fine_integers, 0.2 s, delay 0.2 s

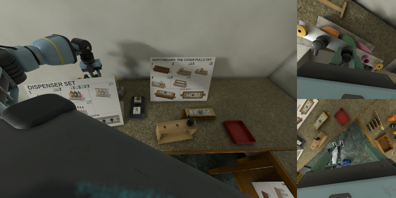R 439 -358 498, 0 0 -100, 0 -100 0, 110. L 489 579 154, 1 0 -100, 63 -77 1, 31. Base. Head 25 50. Camera 140 33 586, 58 27 -77, 42 -91 0
43855,-35778,49803,31416,-27,12,11000,48946,57949,15353,29569,10534,230,3061,0,0,0,4372,8743

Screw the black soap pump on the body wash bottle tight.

43792,-35780,49824,31416,-25,24,11000,48861,57904,15364,31153,3428,51,0,-5,4,1,4367,8744
